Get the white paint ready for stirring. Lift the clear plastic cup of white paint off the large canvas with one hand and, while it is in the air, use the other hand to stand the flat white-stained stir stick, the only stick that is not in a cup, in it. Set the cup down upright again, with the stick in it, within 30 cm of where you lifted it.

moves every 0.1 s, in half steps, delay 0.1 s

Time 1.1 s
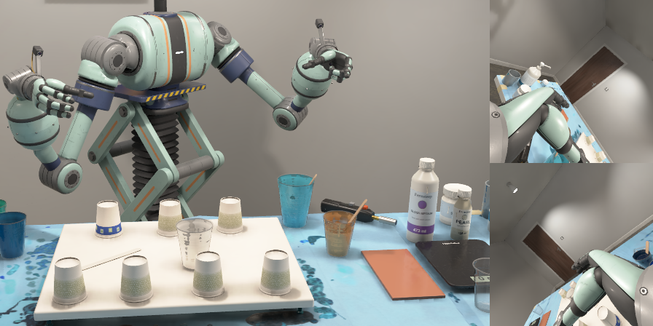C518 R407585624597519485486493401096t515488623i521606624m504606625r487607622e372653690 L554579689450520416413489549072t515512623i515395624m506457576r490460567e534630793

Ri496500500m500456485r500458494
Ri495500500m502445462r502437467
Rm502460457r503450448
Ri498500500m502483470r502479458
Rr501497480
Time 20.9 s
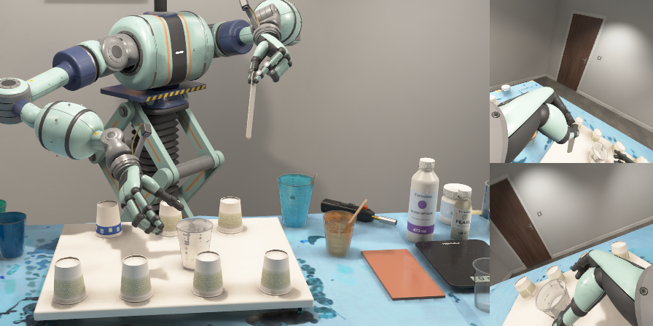C518 R465629565579557477473499404094t516490624i520602625m504596626r488588624e360590640 L509572616453564440421500562000t515463624i517452625m506455562r490457556e524556742

Rr500507499
hold
R500504502 Lt502490497i501507498
R511512499
R525524492
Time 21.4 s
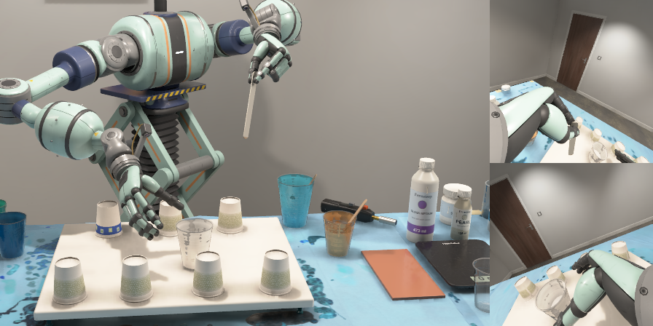C518 R465629565579557477473499404096t515488623i521606624m504606625r488607622e360591640 L509572616453564440421500562000t516462624i517450625m506455562r490457556e524556742

R538536487 L497500503
R545540486
R542536488
R531526491
R522518495
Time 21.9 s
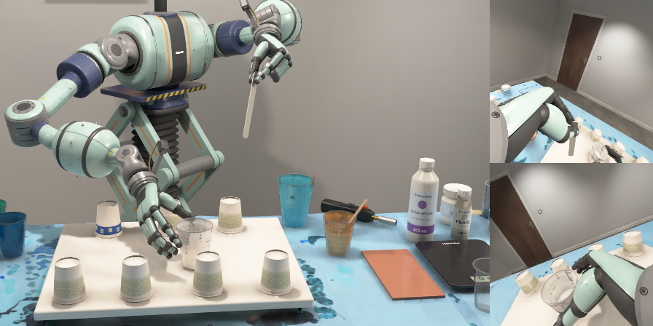C518 R476638561579557477473500404096t515488623i521606624m504606625r488607622e371604639 L509572616453564440421500562000t516462624i518450625m506455562r490457556e524556742

R513512499
R506504500
hold
R496500501
hold
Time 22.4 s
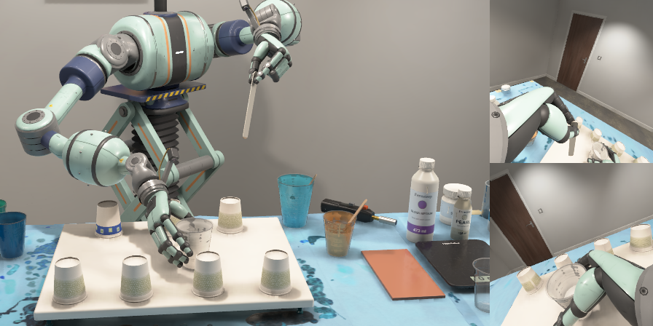C518 R480641560579557477472500404096t515488623i521606624m504606625r488607622e376609639 L509572616453564440421500562000t516462624i518450625m506455562r490457556e524556742

hold
hold
Rt500508501i500497501m500496500r500496500
Rt500509501i500495501m500495500r500495500
Rt500508501i500496501m500495500
Rt500506500i500495500m500495500r500497499
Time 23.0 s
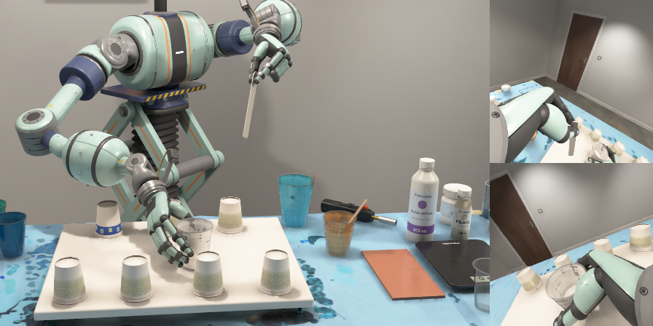C518 R480641560579557477472500404091t515495624i521602625m504602625r488602622e376609640 L509572616453564440421500562000t516462624i518450625m506455562r490457556e524556742

Rt500506500i500495500m500495500r500497499
Rt500506500i500495500m500495500r500496500
Rt500506500i500495500m500495500r499494500
Rt500507500i500495500m500495500
Rt500507500i500495500m500495500r500495500
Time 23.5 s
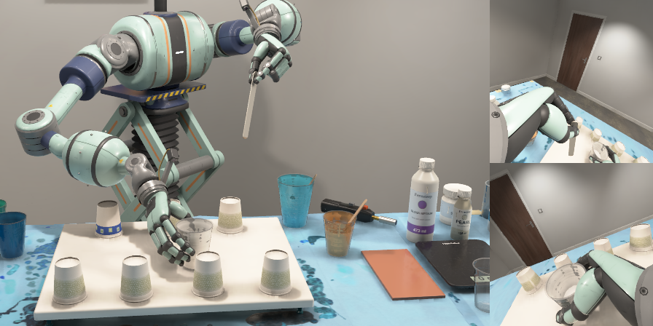C518 R480641560579557477472500404075t515505624i521594625m504595625r487596621e376609640 L509572616453564440421500562000t516462624i518450625m506455562r490457556e524556742

Rt500506500i500495500m500495500r500495500
Rt500505500i500495500m500495500r500495500
Rt500504500i500495500m500495500r500495500
Rt500504500i500495500m500495500r500495500 Lt502492498
Ri500495500m500495500r500495500
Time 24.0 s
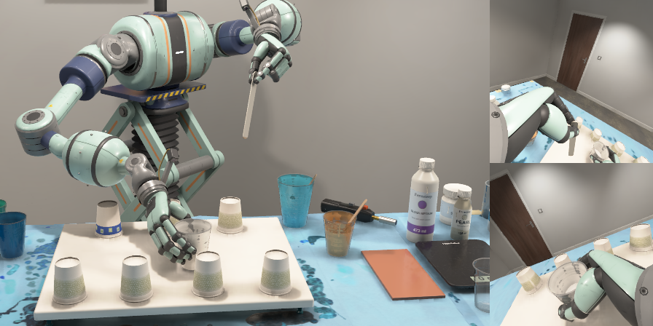C518 R480641560579557477472500404059t515512624i521586625m504587625r487588621e376609640 L509572616453564440421500562000t516462624i518450625m506455562r490457556e524556742

Rt500499500i501500500m500495500r500495500
Rt500503500i500499500m500500499r500494500
Rt500508500i500497500m500500499
Rt500509500i500496500
Ri500496500m500498500r500499500
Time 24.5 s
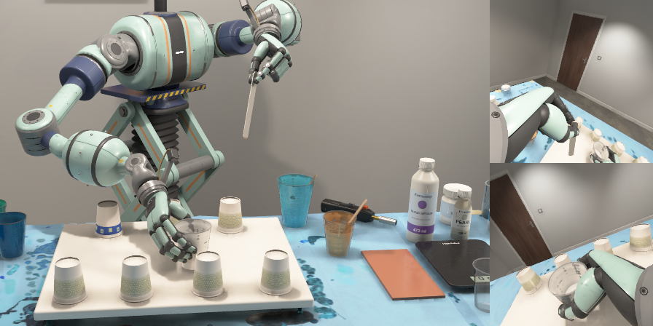C518 R480641560579557477472500404057t515512624i521584625m504585625r487581621e376609640 L509572616453564440421500562000t516462624i518450625m506455562r490457556e524556742

Rt500508499i500495500m500497500
R497496503
R497490503i500496500
R497478503
R497464505
R500448508
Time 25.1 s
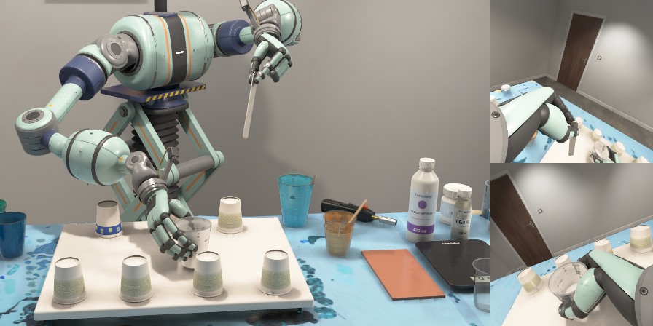C518 R480639560579557477472500404055t515514624i521583625m504584625r487582622e376608639 L509572616453564440421500562000t516462624i518450625m506455562r490457556e524556742

R501432511
R505430520498498500500e516480487
R511438532500494500500
R518454546500486500500
R524470560500480500500
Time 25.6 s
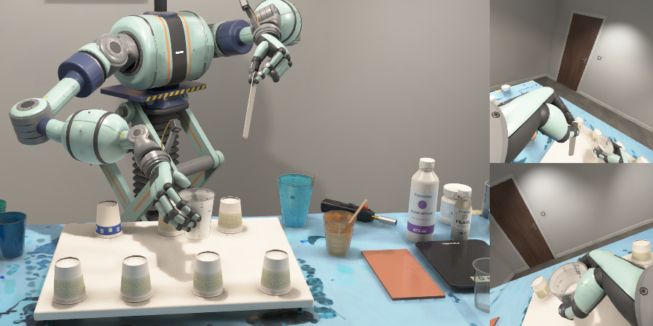C518 R481626563579557478473499404055t515514624i521583625m504584625r487582622e374601637 L509572616453564440421500562000t516462624i518450625m506455562r490457556e524556742

R530484571500476500500
R533492576500474498500
R534494579500474498500
R534494579500472500500
R534494579502472500500
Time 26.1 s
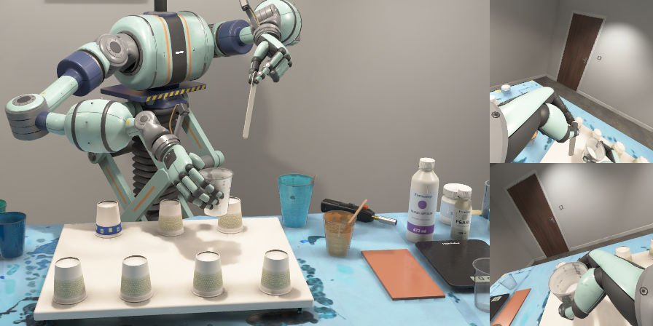C518 R491620583582557495495499400055t515514624i521583625m504584625r487582622e371599637 L509572616453564440421500562000t516462624i518450625m506455562r490457556e524556742

R533494576502474499500
R529496567500478498500e528514495
R522496553500482500500e531512493
R514496536500488500500e528512495
R505498520500494500500
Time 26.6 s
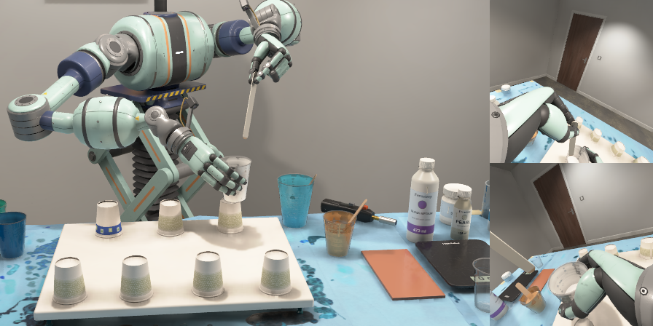C518 R499619600581557512515499401055t515514624i521583625m504584625r487582622e373599637 L509572616453564440421500562000t516462624i518450625m506455562r490457556e524556742

R500498508
hold
hold
L495508503
L493520502
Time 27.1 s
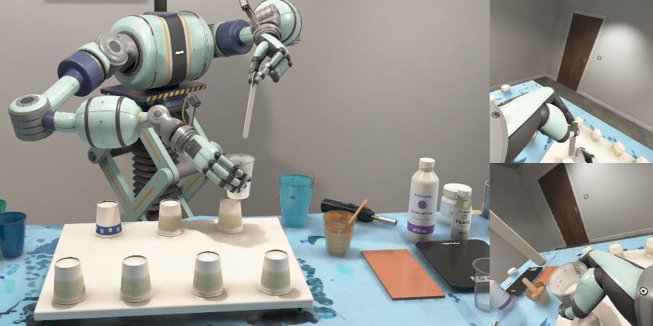C518 R501619604580558516520499402055t515514624i521583625m504584625r487582622e373599637 L509572616453564440421500562000t516462624i518450625m506455562r490457556e524556742

L490536500e493526488
L490548498e492530484
L489556495e491540485
R495498503 L487562493e487544478
L486566490
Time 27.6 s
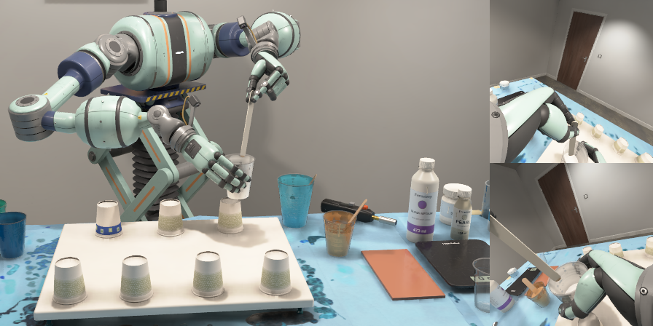C518 R501619604580558516520499402055t515514624i521583625m504584625r487582622e373599637 L507582614453564440421500562000t516462624i518450625m506455562r490457556e524560741

L486564490
L485560492
L489552495
L490542498t503492497
L490530500
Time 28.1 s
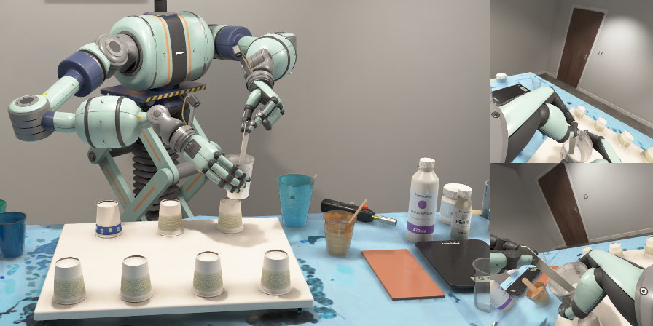C518 R500619604580558516520499402055t515514624i521583625m504584625r487582622e373599637 L505599611453564440421500562000t516462624i518450625m506455562r490457556e522569738

L492516500
L495510503
hold
hold
hold
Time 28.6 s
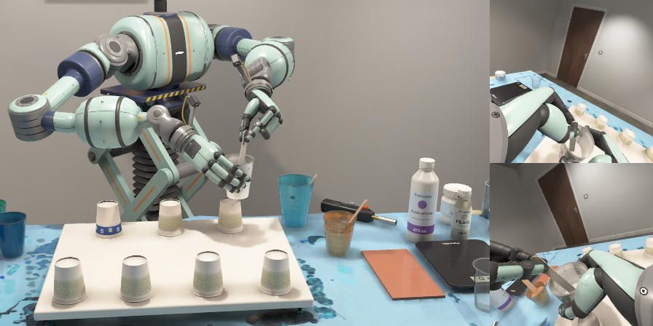C518 R500619604580558516520499402055t515514624i521583625m504584625r487582622e373599637 L504603610453564440421500562000t516462624i518450625m506455562r490457556e520573737

hold
R498500501 L496500507t501496499i500504499
L496502507t501500500i500501500
Lt500501500i500499500
hold
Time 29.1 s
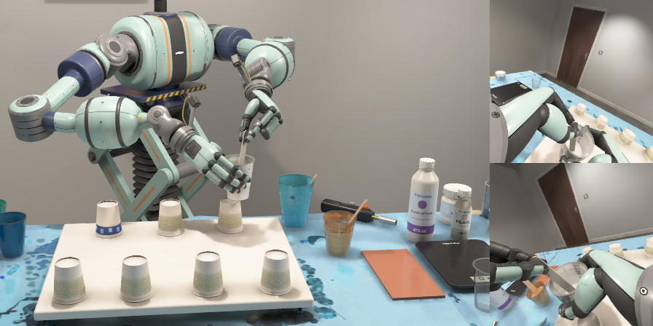C518 R501619604580558516520499402055t515514624i521583625m504584625r487582622e373599637 L504603610453564440421501562000t516463624i517450625m506455562r490457556e521573737

L496494507t500501500i500499500
L500488510i500499500
L506476518t500505500i499495500m500500501
R496498501 L511466523t500508500i499489500m500501505r500502504e510486509
R491498494500502500500 L515456532t499511500i498487500m500503505r500503507e518476517
